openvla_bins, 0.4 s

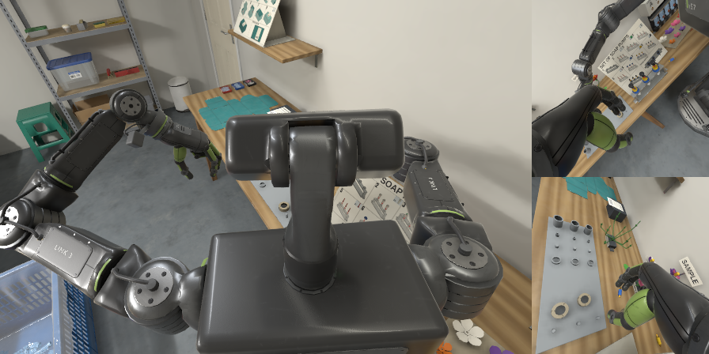R 129 -49 1028, 9 76 64, 18 -65 74, 45, tips 15 18 124, 23 77 125, 6 78 125, -10 41 66, -21 39 59. L -162 -11 723, 9 76 64, -98 19 -9, 41, tips 15 -19 124, 23 -75 126, 7 -75 126, -10 -41 66, -21 -39 59. Base. Camera 849, -9 -76 -65

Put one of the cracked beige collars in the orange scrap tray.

123 175 186 130 135 135 135 128 128 128 128 128 128 128 128 128 128 128 128 128 128 128 128 128 128 128 128 128 108 128 128 128 128 128 128 128 128 128 128 128 128 128 128 128 128 128 128
